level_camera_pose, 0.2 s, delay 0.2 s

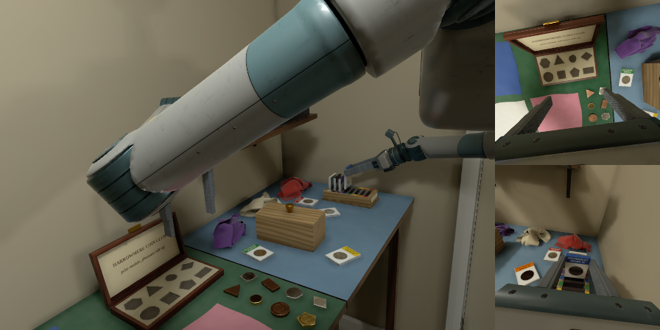R 369 463 1329, -74 42 53, 58 1 81, 59. L -166 372 793, 0 100 0, 60 0 80, 128. Base. Camera 589, -2 30 95, 100 8 0
R592616582426542553558501581059 L459593448500600500560500580128 B500500500

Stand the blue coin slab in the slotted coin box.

R592618583426542553559500581053
